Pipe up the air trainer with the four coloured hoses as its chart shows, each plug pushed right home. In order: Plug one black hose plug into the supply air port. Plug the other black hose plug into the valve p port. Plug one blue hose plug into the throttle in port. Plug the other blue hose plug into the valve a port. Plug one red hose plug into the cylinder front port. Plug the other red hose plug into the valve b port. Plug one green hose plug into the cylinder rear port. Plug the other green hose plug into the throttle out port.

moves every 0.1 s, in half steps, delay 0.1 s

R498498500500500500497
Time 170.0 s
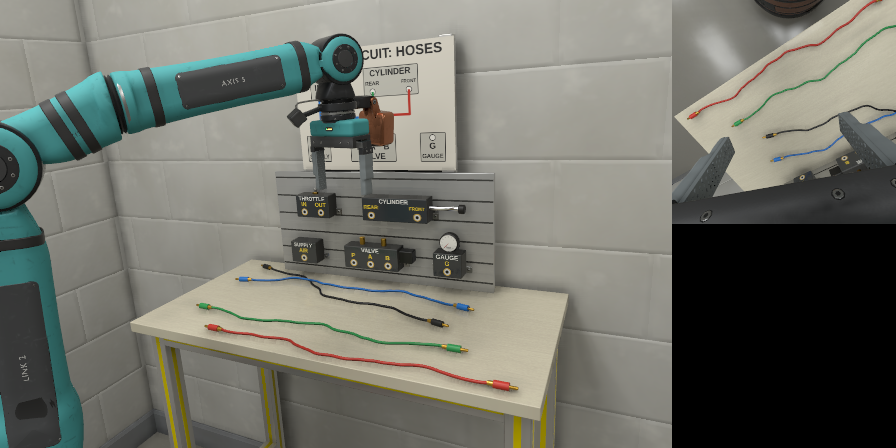C514 R500543490500600500430500572110

R492498511502496498500
R485498525507490497495
R474500548513482496500
R467504565521474496495
R461508580525468497500
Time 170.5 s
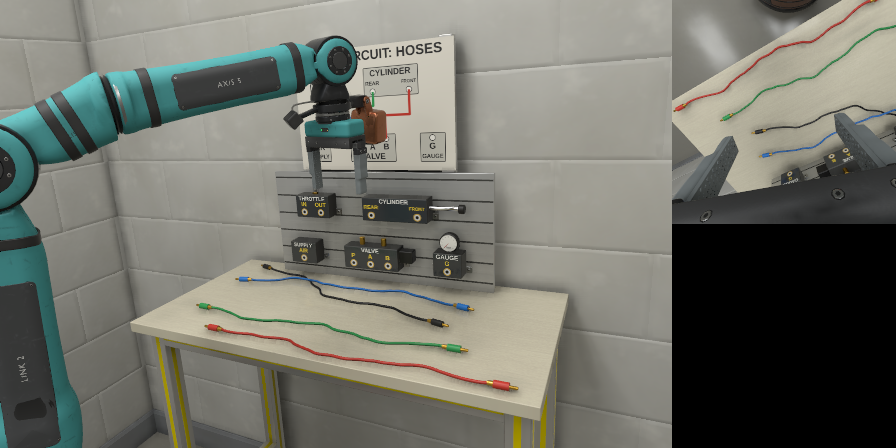C514 R497544497501600507423496564097

R457512583527466495494
R456516587527466495500
R454518589529466496494
R453522593529466496500
R451524592531468498493
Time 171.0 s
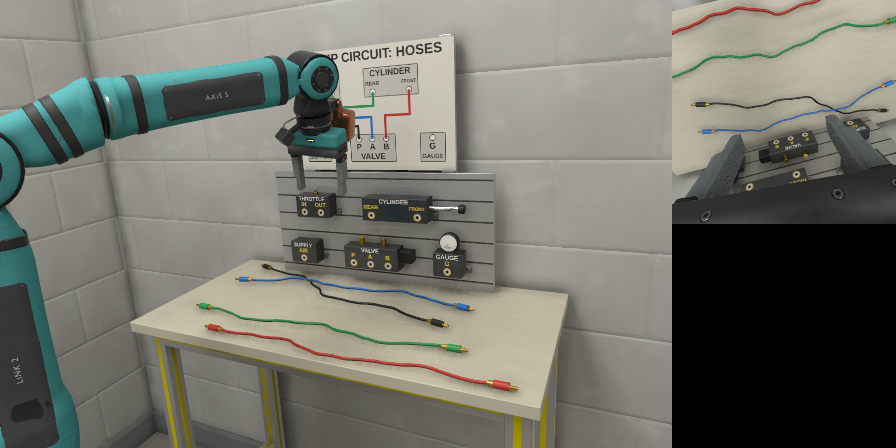C514 R488547515500597526410489542085

R450528596531468498500
R448530598531470498493
R447534604533470496500
R445538603533470496493
R444540605533472496500
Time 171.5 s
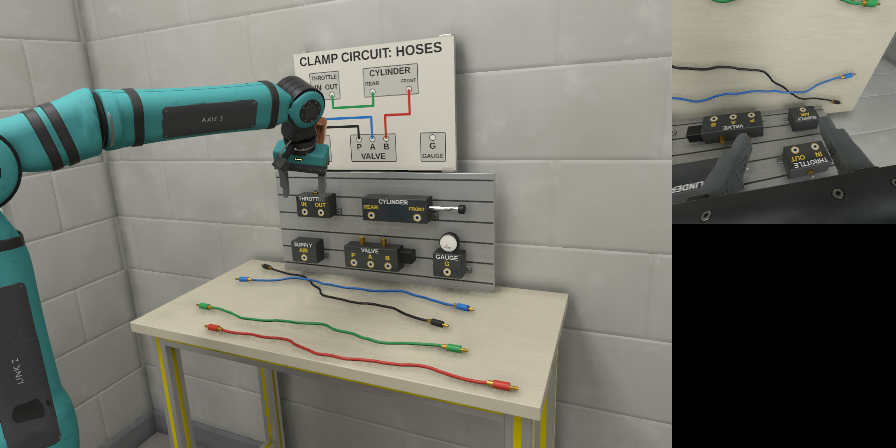C514 R476556541493587550402485512064

R444542605531474496493
R444544605531476498500
R445548603531480498492
R445548603529482498500
R445550601527484497496
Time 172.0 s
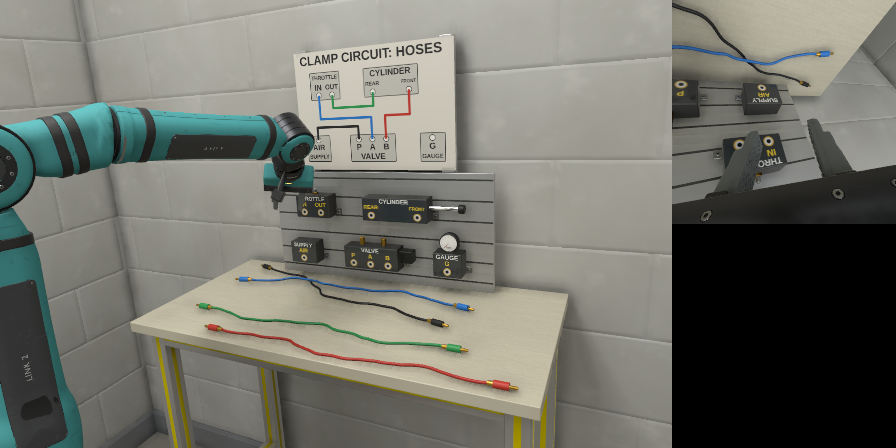C514 R465565563485575565401487492049

R447552600525486497500
R448554598525488497500
R448558596523492496500
R450562594521494496500
R453564591519496496500
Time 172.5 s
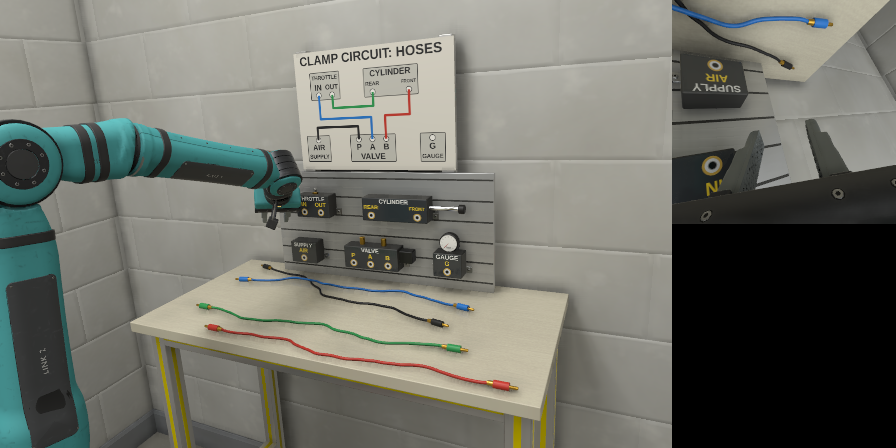C514 R452580588480561577402493480045

R454568589515496495500
R457576583513500495500
R460584578509502494500
R470582557507504495500
R480572537503504496500
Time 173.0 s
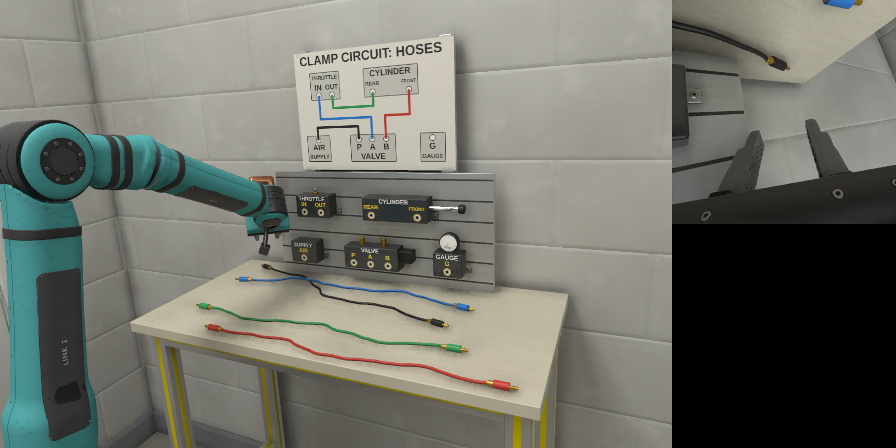C514 R443596606482555582402499479045

R491548515
R495524503
hold
R500498498
hold
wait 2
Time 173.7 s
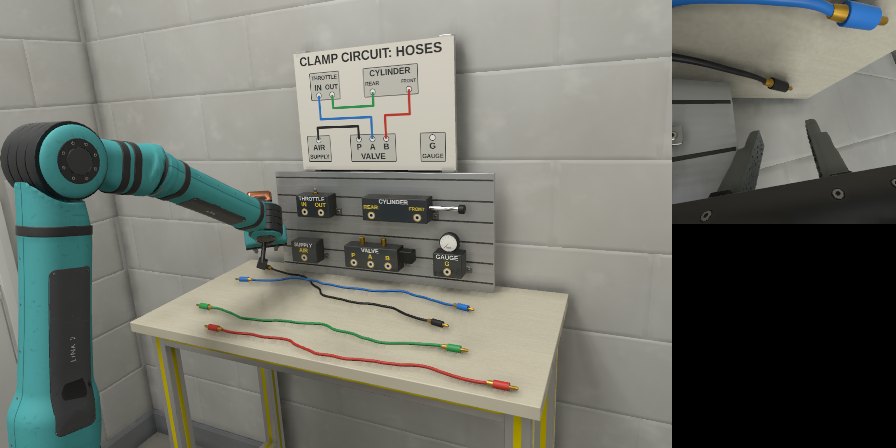C514 R441604609484555582402500481045

hold
R501494496
hold
hold
R498496498
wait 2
R498520510
R496546522
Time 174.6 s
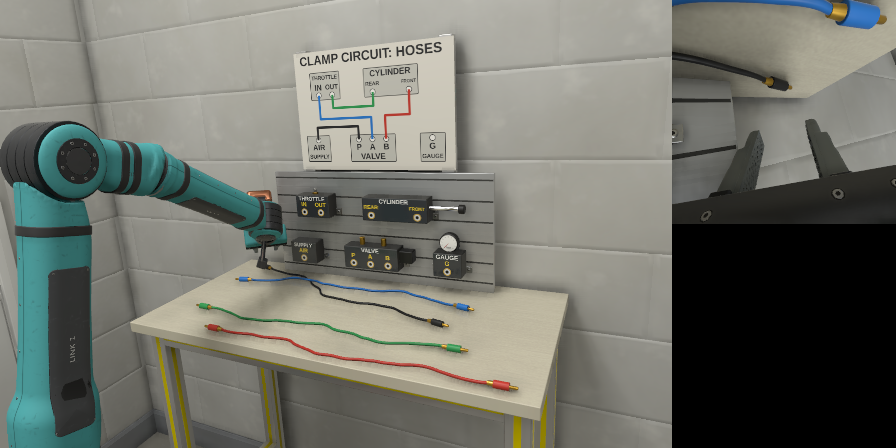C514 R441604609484555582402500481045

R496566528
R496564522
R498550510
R497536504
hold
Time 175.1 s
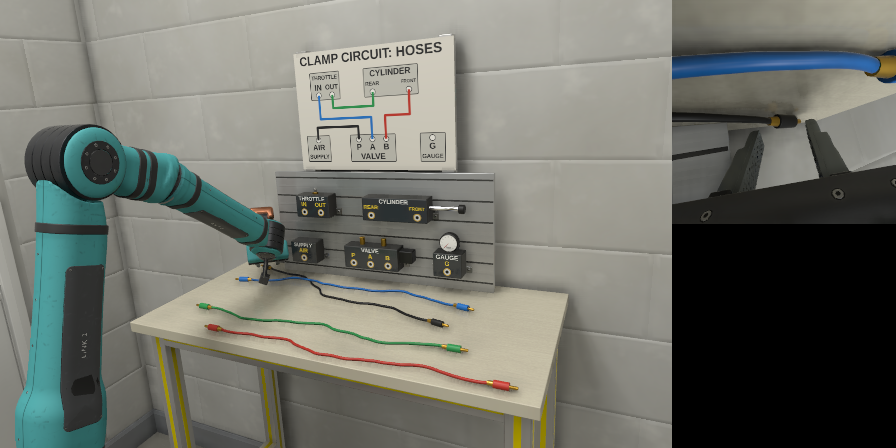C514 R441618614484555582402500481045

R498506500
hold
R500498498
R500496498500500500460
R500496498500500500460
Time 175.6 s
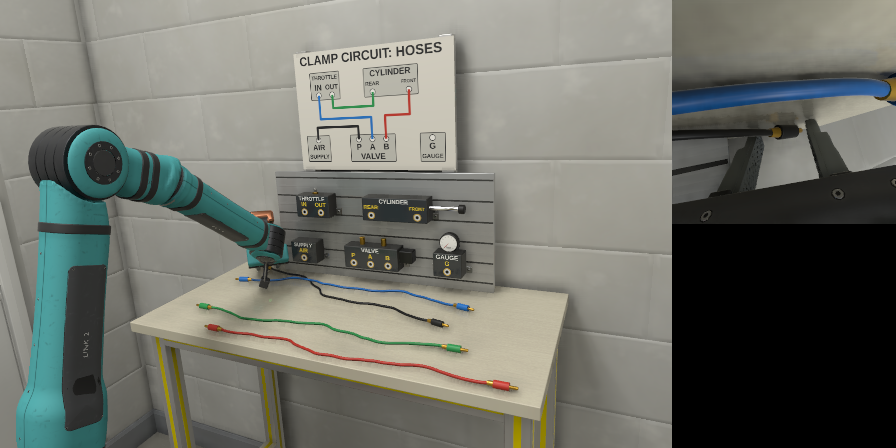C514 R441619615484555582402500481045

R500496498500500500461
hold
R500494498
R501474496504502499500
R504450491506506499500
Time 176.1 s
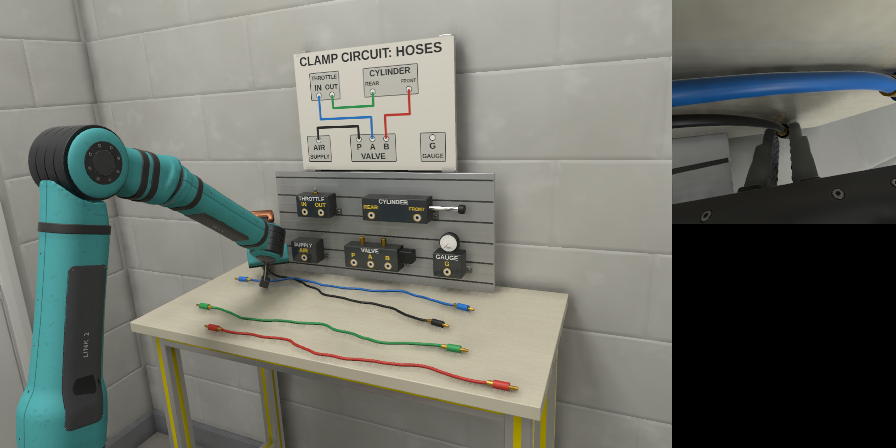C514 R441619615484555582402500481013

R510422469510516502500
R521406447511526508500
R529412424510536512500
R537432409507540514500
R542454402505542515500
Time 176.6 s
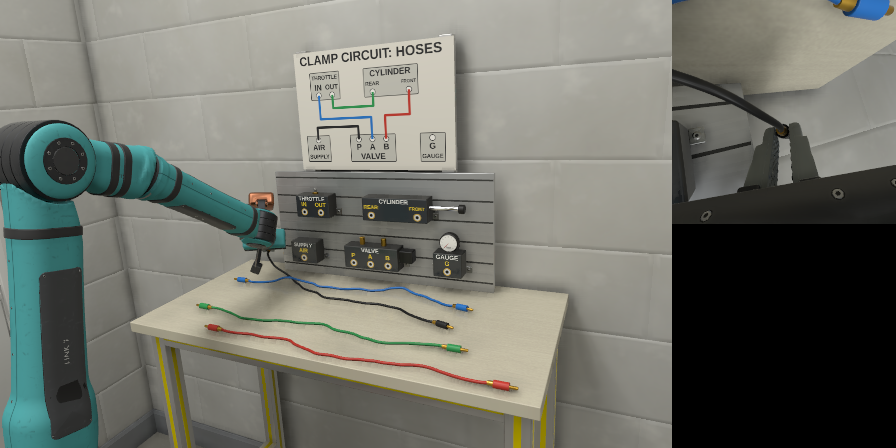C514 R445602605496548588400496498013

R545470399503540517500
R549486400502540519500
R552500404502540519500
R560524424500540518500
R564544447496538520500
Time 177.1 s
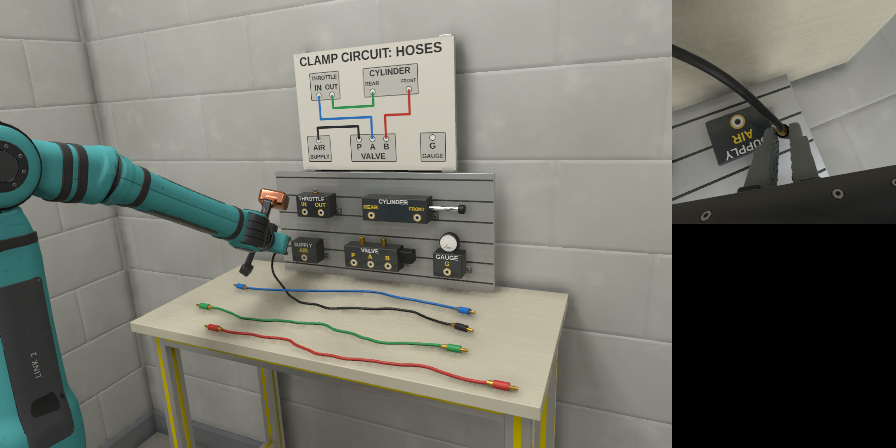C514 R456597582517546587406481529013

R555554482493528517500
R539548508493518513500
R519530516
R506512509
hold
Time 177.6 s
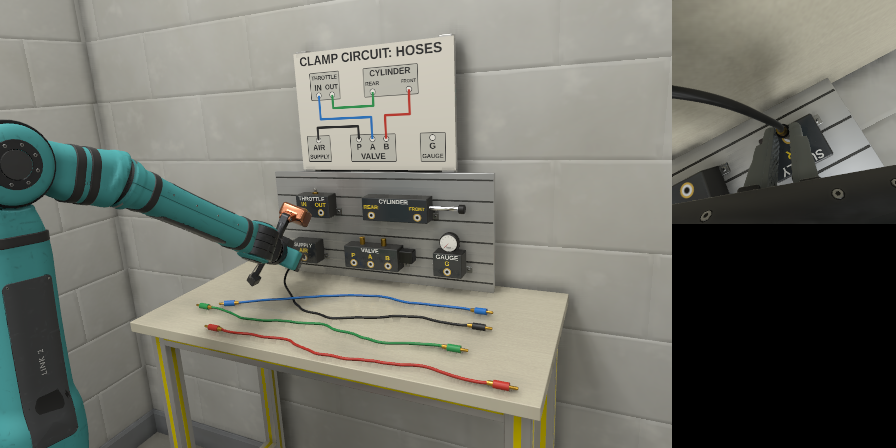C514 R465607580527552581415473545013

R498498498
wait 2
R502496500
R503492505500502500500
R505492507
R505492507
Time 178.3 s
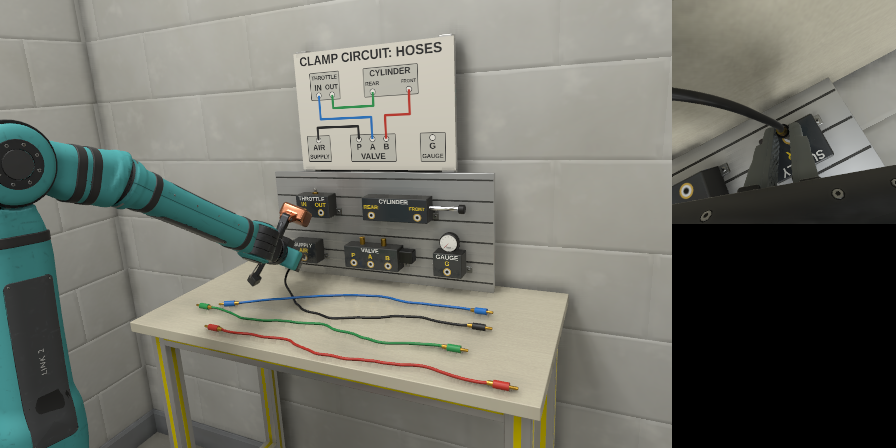C514 R466607581527552581415473546013

R505494507
R504494509
R504496509
R504496509
R504496509500500500500
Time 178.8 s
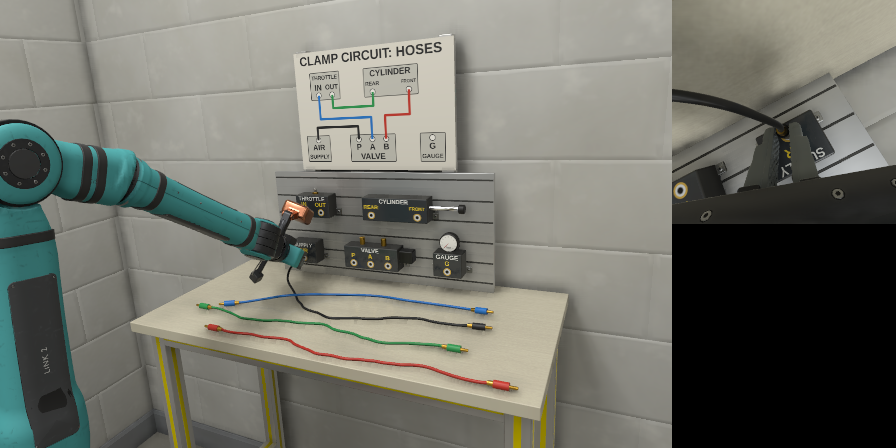C514 R467606583527552581416473546013

R506496511
R505496513
R505496513
R507496514
R509496516
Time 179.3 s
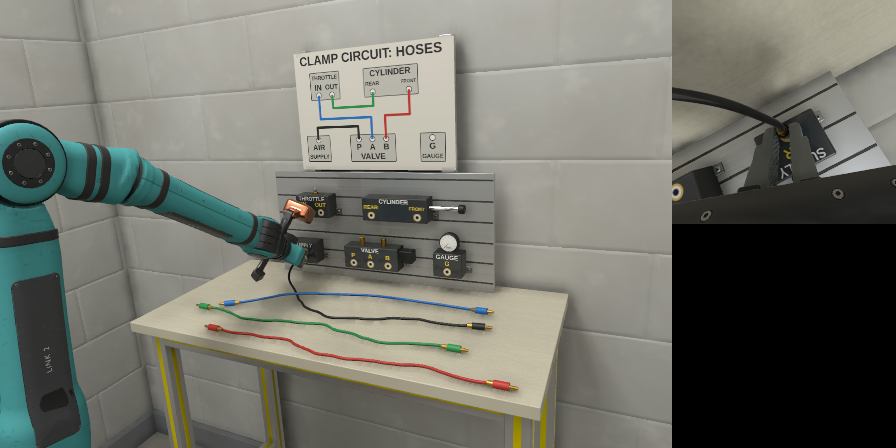C514 R468606584527553581416473546013

R510496520
R500498500500500500500
hold
hold
hold
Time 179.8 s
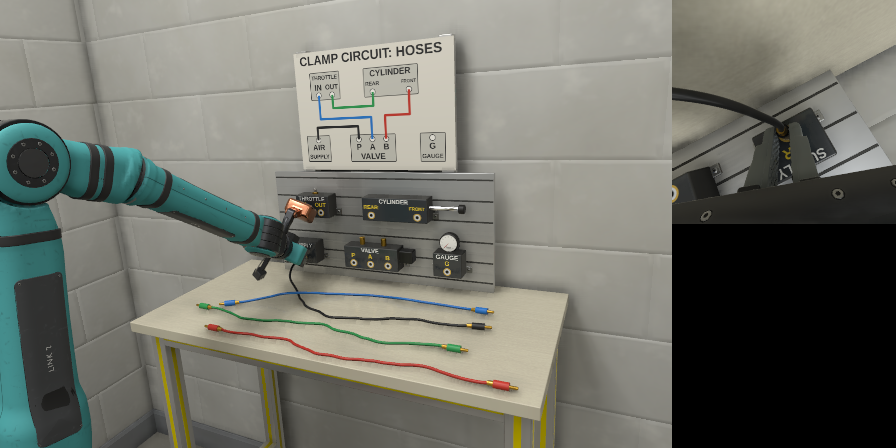C514 R468606585527553581416473546013

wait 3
R497498495
R498496498500500500500
R500496500
R502496502
R505496507
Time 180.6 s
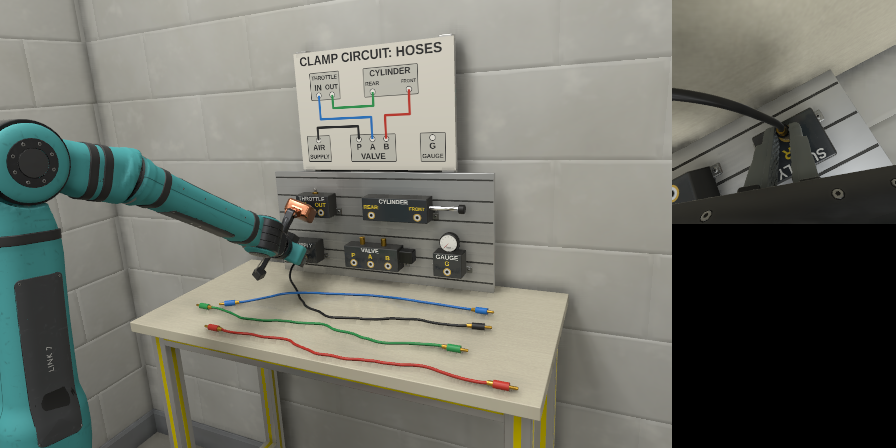C514 R468606585527553580416473546013

R506496509
R506496509502502498500
hold
hold
hold
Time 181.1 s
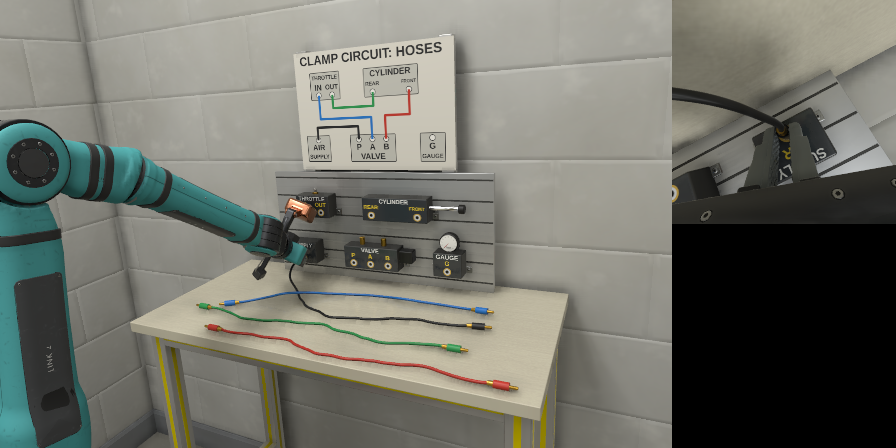C514 R468606585527553580416473546013

R500496502
R497496493
R495496493
hold
R497496493
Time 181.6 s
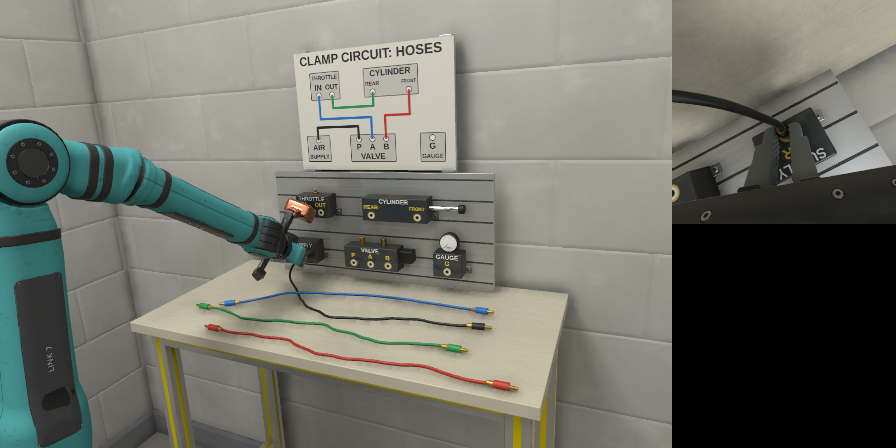C514 R468606585528552581416473547013

hold
hold
R498496498
hold
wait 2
R498498498
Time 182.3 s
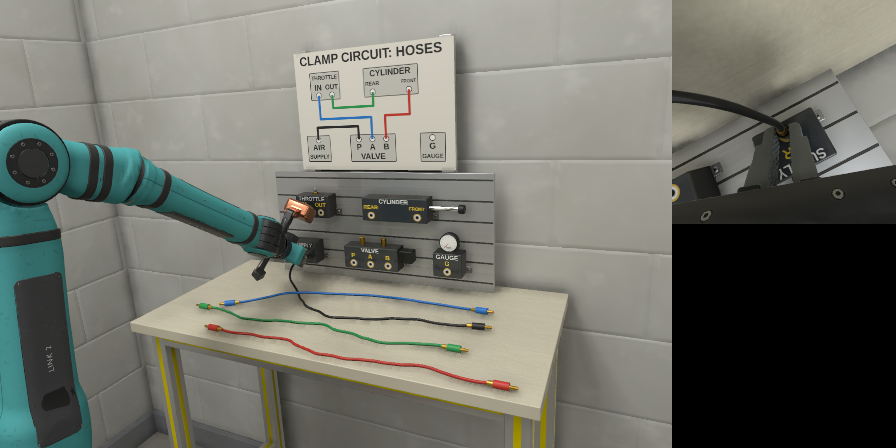C514 R468606585528552580416473547013

hold
hold
hold
R498498498500500500513
hold
hold
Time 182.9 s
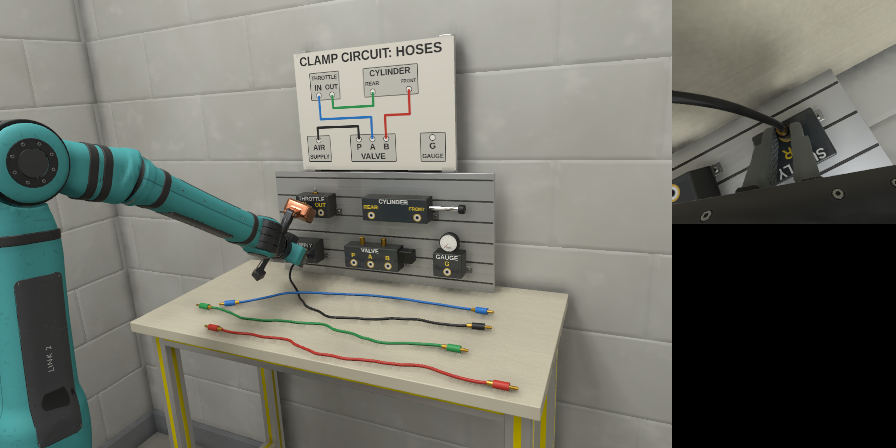C514 R468606585528552581416473547026

hold
R501492496
R500476482502500500500
R502458462504502501500
R519444436504506503500
R542440421500510508500
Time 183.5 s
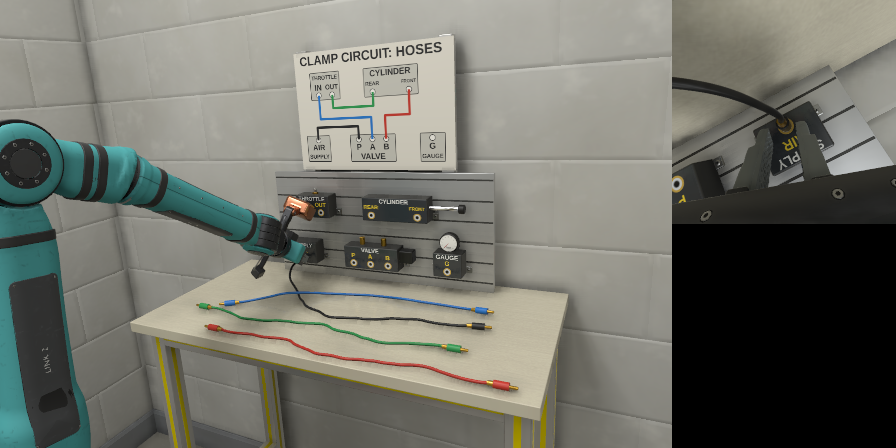C514 R468603583528552581416472547026

R567450411495516513500
R579462410491520515500
R587474411487524516500
R591480410485528515500
R595486411481532514500
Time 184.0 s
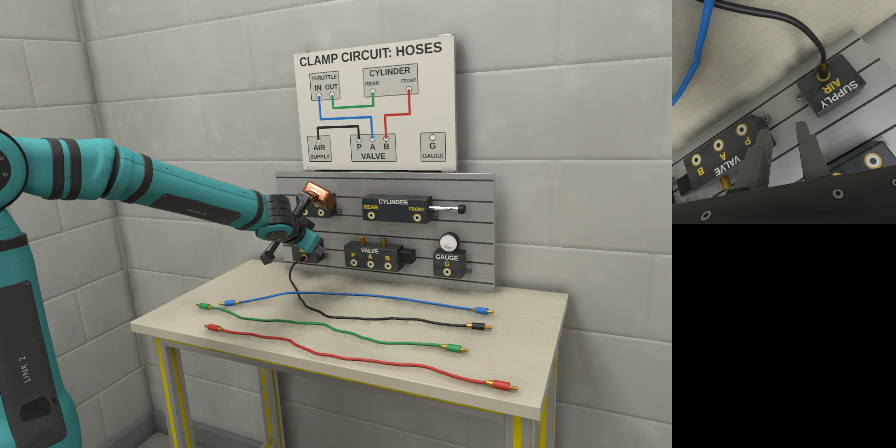C514 R482593563532557575425467558026

R597490411479534512500
R597494415478538510500
R594496419478540508500
R589496422478540506500
R587498424481540502503
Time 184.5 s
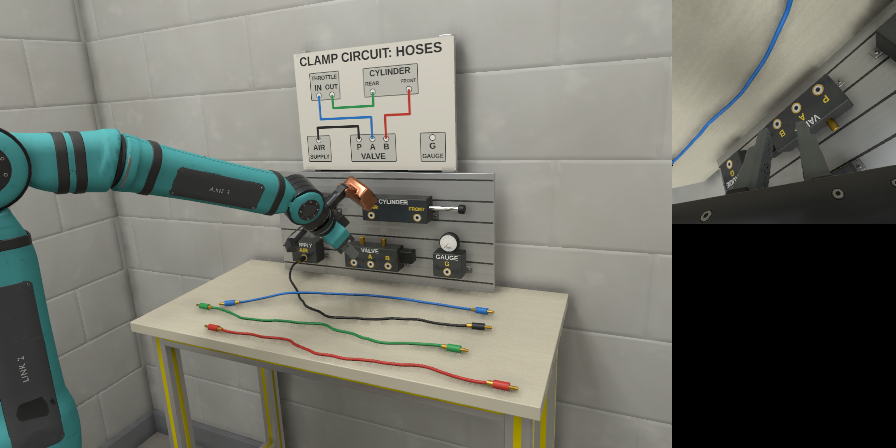C514 R506591542545572553450471582026

R584500427482540500500
R582500429482542496500
R579502432481542494500
R579504434481542492500
R578506436484540489500
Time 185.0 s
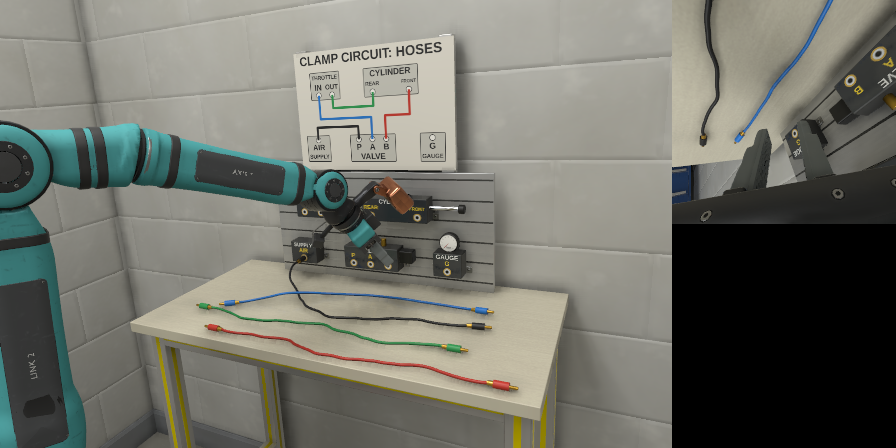C514 R526591525558578525479484597029

R576506436484540487500
R574508437487540483500
R574510437487538481500
R573514439488538479500
R573518439486536477500
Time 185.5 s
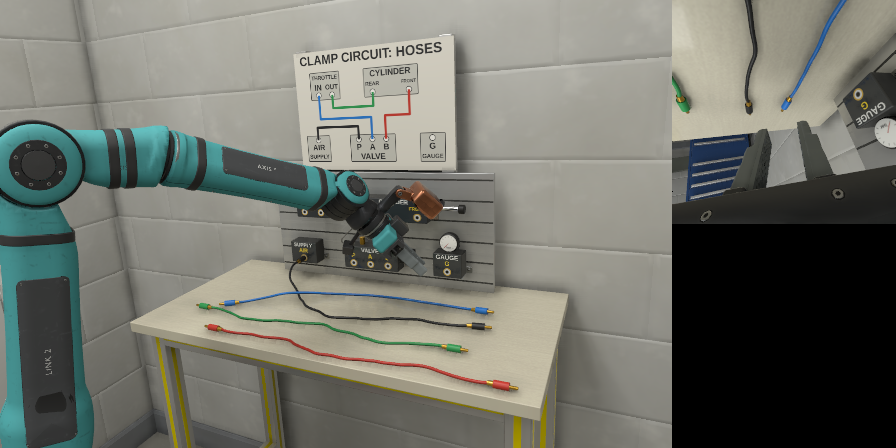C514 R543594510570572497509495599029

R571528441487534473500
R566536446487530473500
R549544459488524477500
R529544475491516484500
R512530490
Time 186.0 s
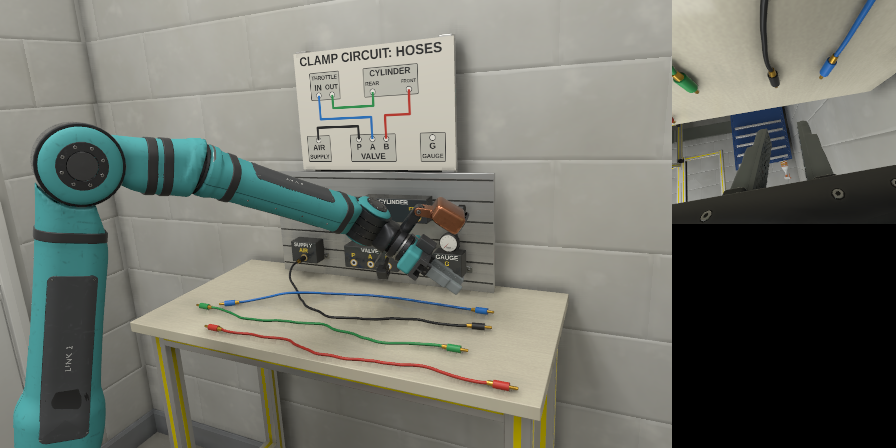C514 R558601497578557474532499595029

hold
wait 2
R498498500
hold
hold
R496498499
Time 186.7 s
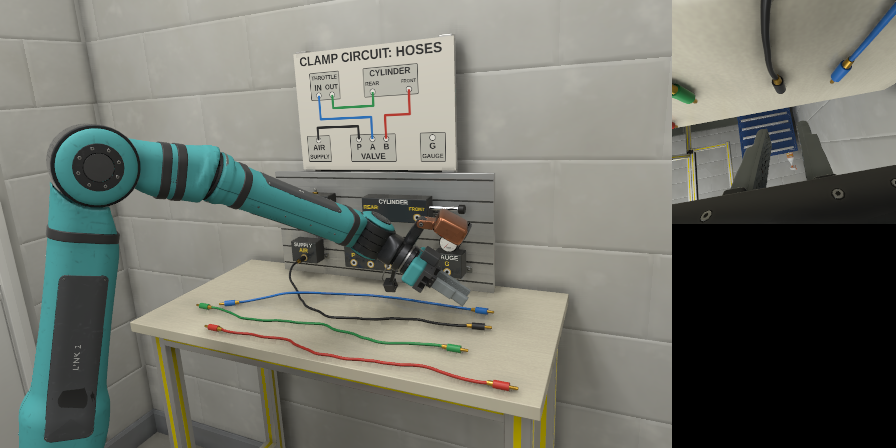C514 R559604497579555471534500594029

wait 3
R511520498
R523544496500502500500
R527562495
R521562496
R511548496
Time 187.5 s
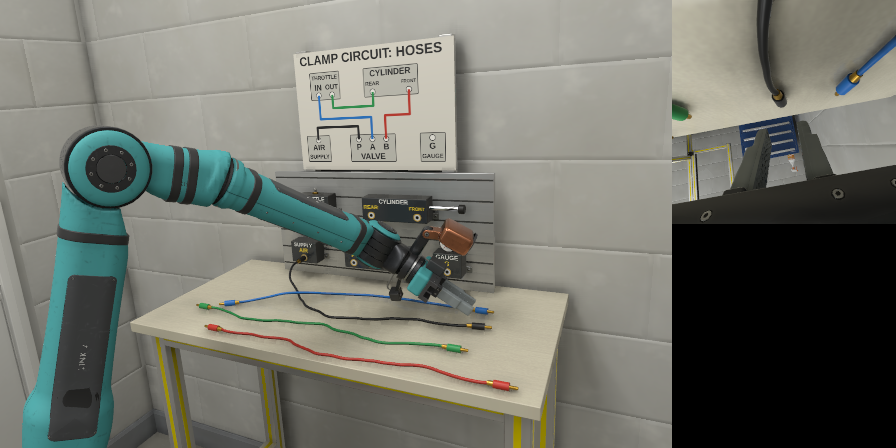C514 R563611496578555471535500594029

R505536497
R500518498
R498506500
hold
hold
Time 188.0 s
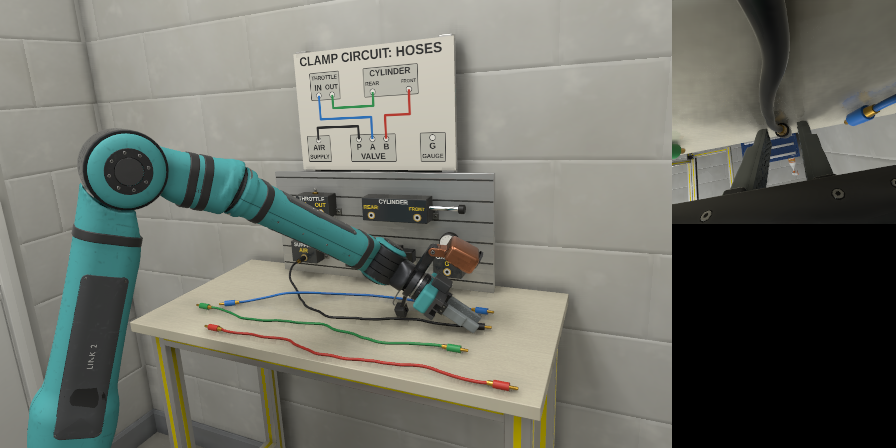C514 R564619496578555471535500594029

R498498500498500498471
hold
hold
hold
R498486502500498498500
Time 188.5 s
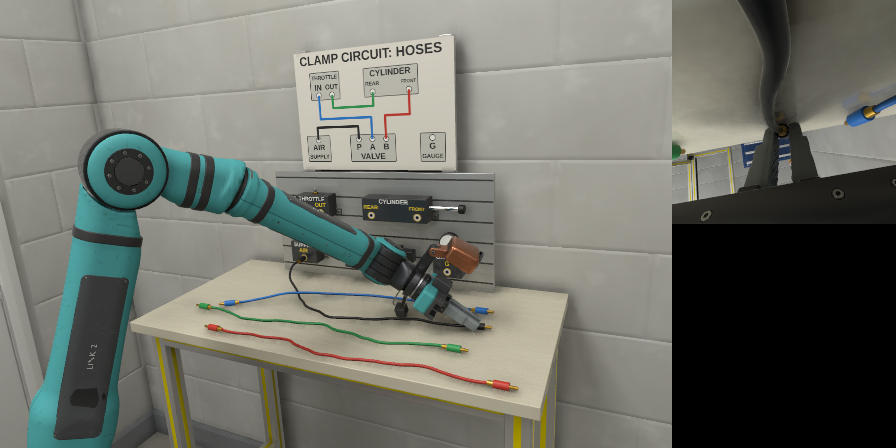C514 R564619496578555471535500594013

R493464503
R482442509504492503500
R462426517503484515500
R446428524505476525500
R435440530504470529500
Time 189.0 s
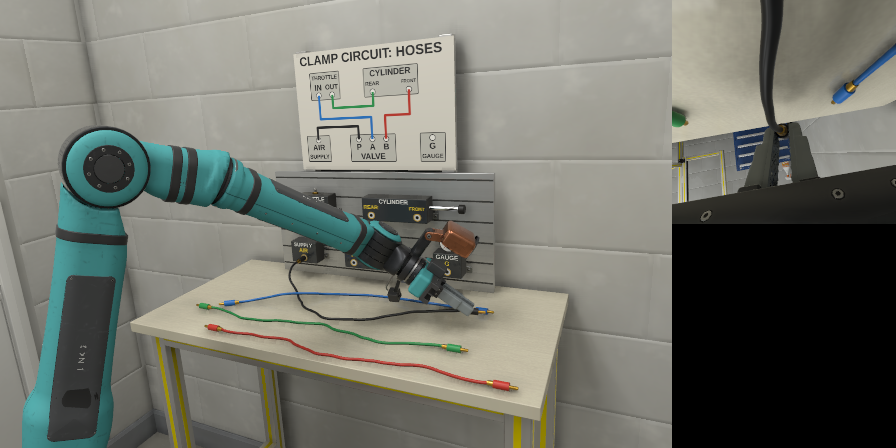C514 R560609498577559477529501596012

R430456533505466527500
R427468536505464524500
R427474538508462522500
R427478538508460520500
R425482538509460516500
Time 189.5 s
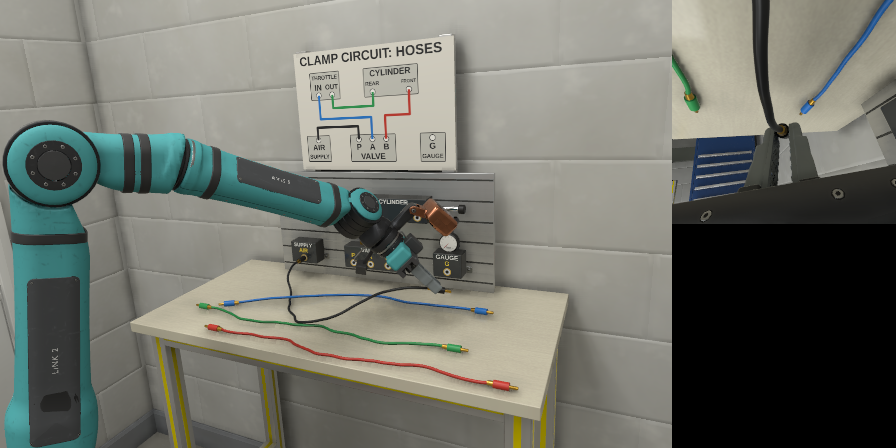C514 R545601506567574499501500600012

R425486540510458512500
R424488542510458510500
R424490544511456506500
R423492546513458505500
R421494547514458501500
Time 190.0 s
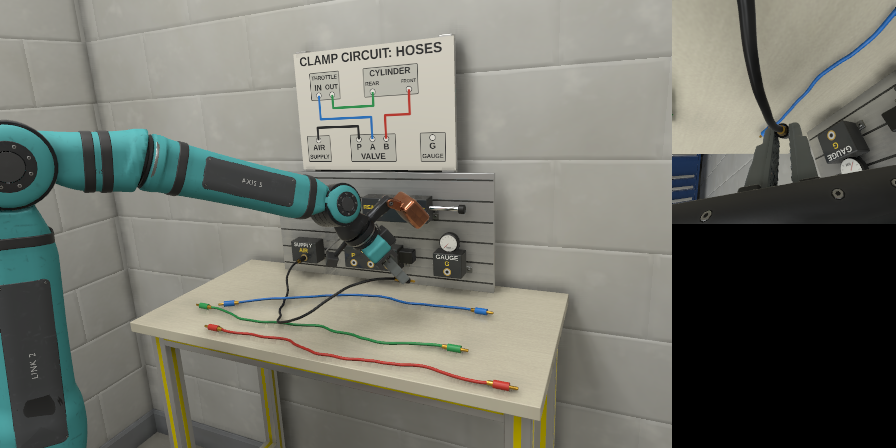C514 R526598516556578528466491594012

R423496550515458497500
R422498552514458493500
R424500554514458491500
R425502560515460489500
R427506567515460487500
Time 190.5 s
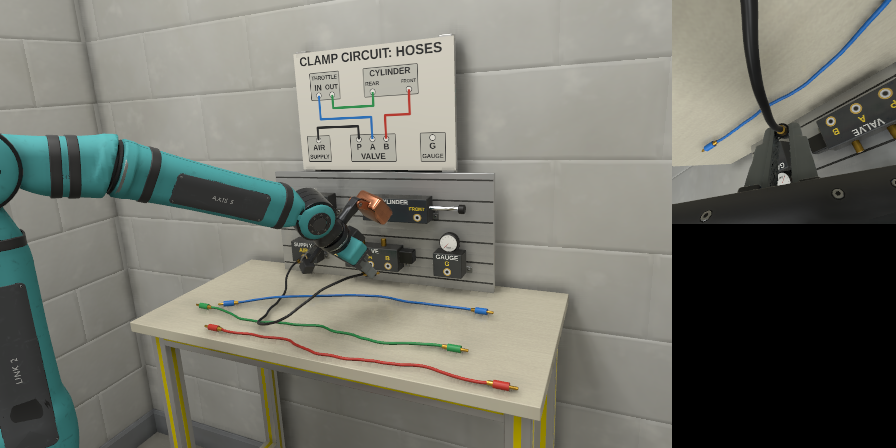C514 R509598529547571552437486576012

R430510574513462484500
R441516580512464480500
R452522586510468480500
R469526592509472477500
R487532593507476477500
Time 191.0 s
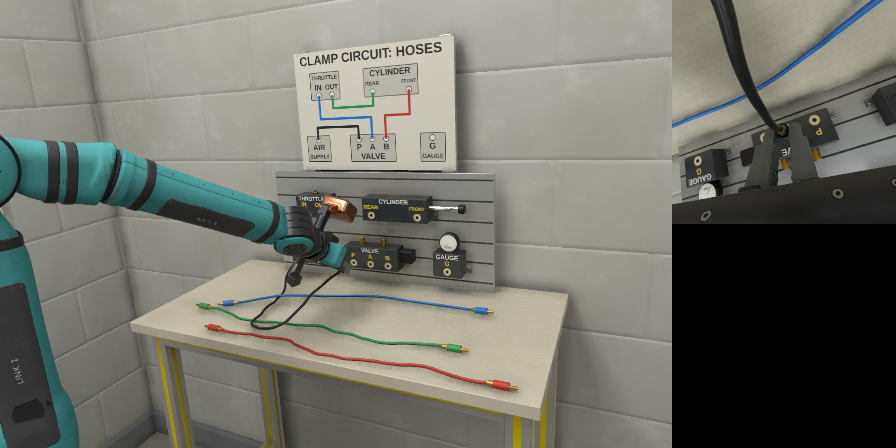C514 R497601546541560569418491557012

R501532586504482480500
R514530572501488486500
R515520548
R507508524501496496500
R501500506
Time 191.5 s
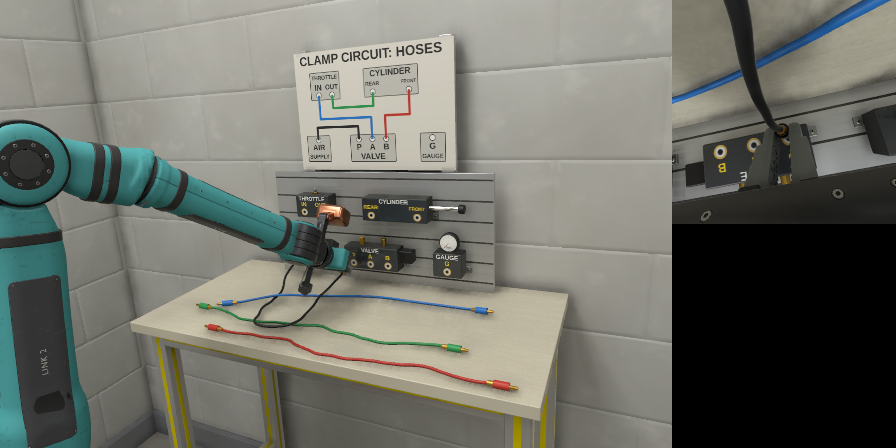C514 R499608563540554574412500547012

hold
hold
hold
R500496500
R502492502
R503490505
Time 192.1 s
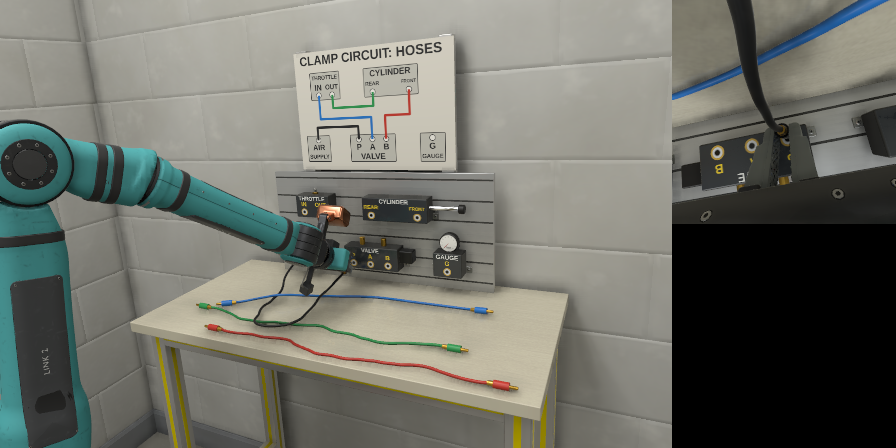C514 R499607563540554574412500547012

R505490507
R505492507
R505494507
R504496509
R504498509
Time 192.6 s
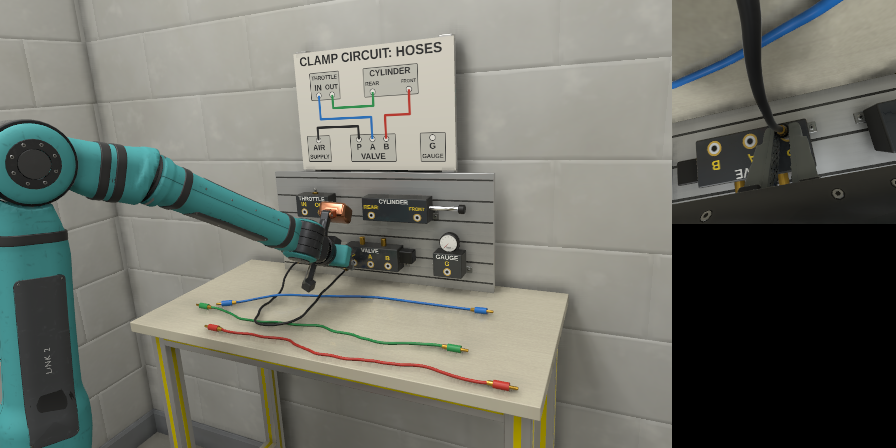C514 R500606565540554574412500547012

R504498509
R504496509
R504496509
R506496511
R505496513
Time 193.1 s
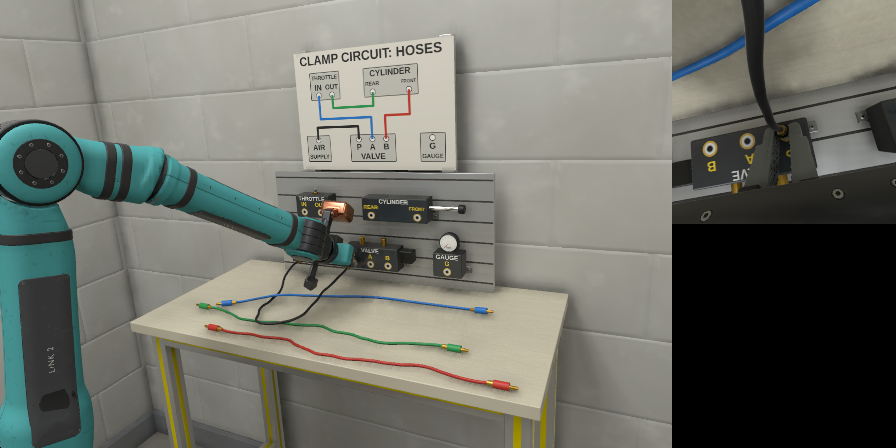C514 R501606566539554574412500547012

R507496514
R507496514
R509496516
R509496516
R507496514502502498500
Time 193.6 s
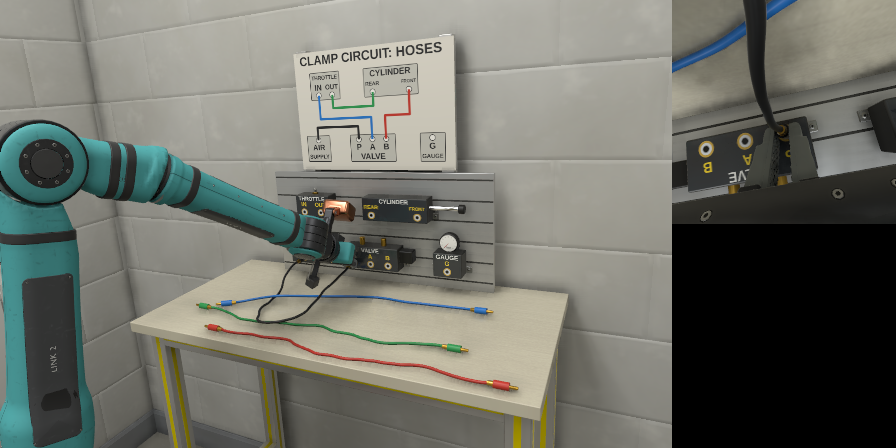C514 R502606568539555574411500547012

R498498500500500500500
hold
hold
hold
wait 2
R501496504502500498500
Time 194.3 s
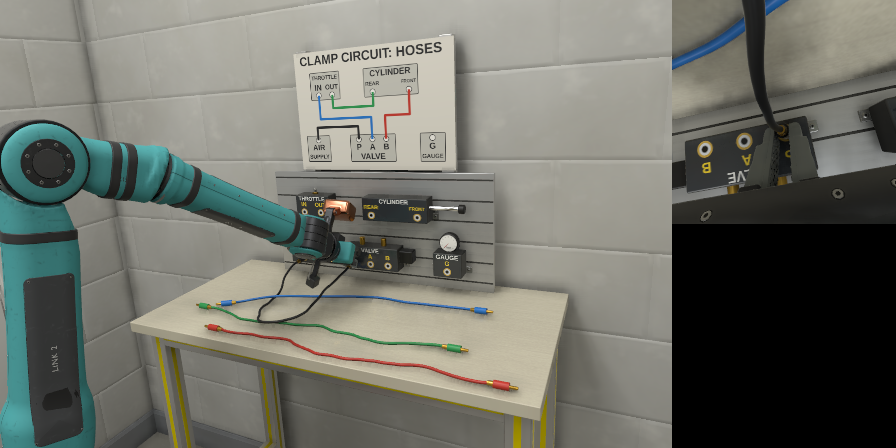C514 R502606568539555574412500547012

hold
R500496502
R497496495502500498500
hold
hold
